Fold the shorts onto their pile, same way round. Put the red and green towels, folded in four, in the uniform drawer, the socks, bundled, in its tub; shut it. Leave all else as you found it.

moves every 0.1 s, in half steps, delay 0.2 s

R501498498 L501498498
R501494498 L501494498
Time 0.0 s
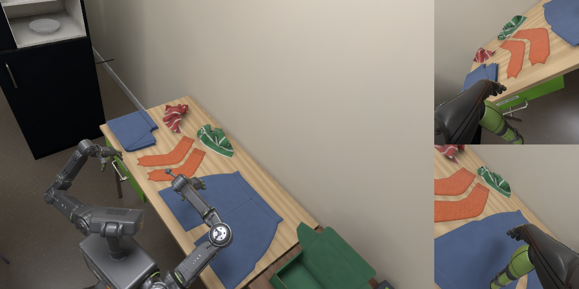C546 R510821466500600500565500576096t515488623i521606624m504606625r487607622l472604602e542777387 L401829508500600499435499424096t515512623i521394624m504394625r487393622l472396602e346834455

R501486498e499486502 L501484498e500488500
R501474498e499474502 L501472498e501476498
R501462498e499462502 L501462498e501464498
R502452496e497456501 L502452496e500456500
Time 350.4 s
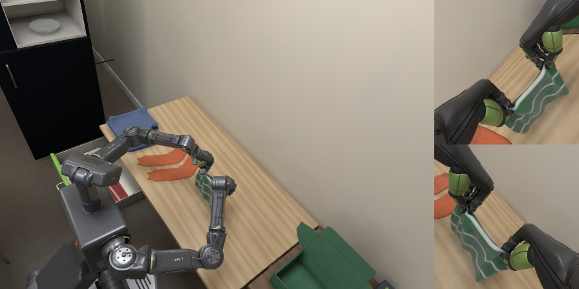C546 R546802461495600504556500583000t515538625i521552626m505553625r487547622l472549609e530779366 L526803490502600494404500473000t515464625i522451625m502450625r487453622l473451610e431775512

R498484499 L497484496
hold
hold
L498498499
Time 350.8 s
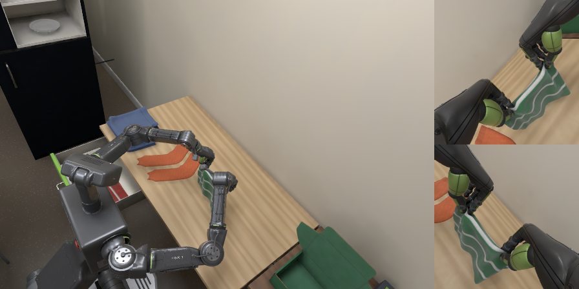C546 R546795461495600504556500583000t515538625i521552626m505553625r487547622l472549609e530775367 L526797489502600494404500473000t515464625i522451625m502450625r487453622l473451610e432772512

hold
hold
hold
hold
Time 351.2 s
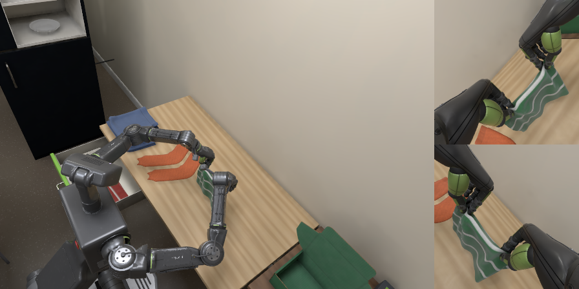C546 R546795461495600504556500583000t515538625i521552626m505553625r487547622l472549609e530775367 L526797489502600494404500473000t515464625i522451625m502450625r487453622l473451610e432772512

hold
hold
hold
hold
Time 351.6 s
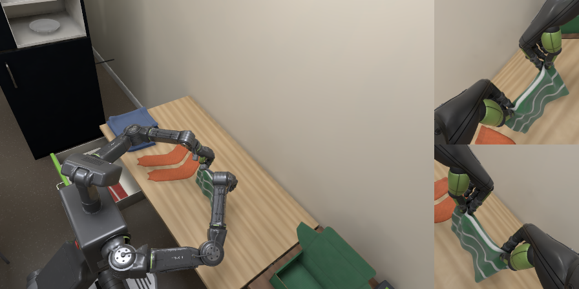C546 R546795461495600504556500583000t515538625i521552626m505553625r487547622l472549609e530775367 L526797489502600494404500473000t515464625i522451625m502450625r487453622l473451610e432772512

hold
hold
hold
hold
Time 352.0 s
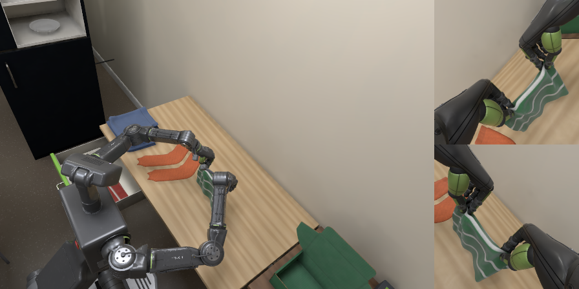C546 R546795461495600504556500583000t515538625i521552626m505553625r487547622l472549609e530775367 L526797489502600494404500473000t515464625i522451625m502450625r487453622l473451610e432772512

hold
hold
hold
hold
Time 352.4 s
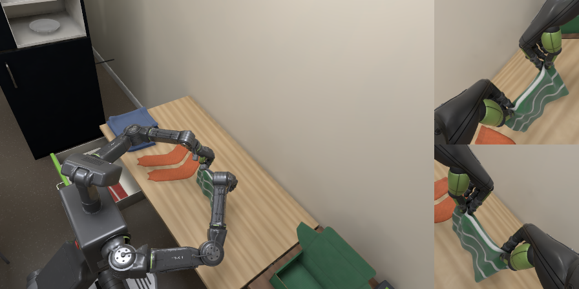C546 R546795461495600504556500583000t515538625i521552626m505553625r487547622l472549609e530775367 L526797489502600494404500473000t515464625i522450625m502450625r487453622l473451610e432772512

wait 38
R495504496 L495506497
R490514493 L491514496
R486524491 L488524492
R483530490500502500500 L485532489500502500500
R480534486 L482536487
R478534485 L479534488
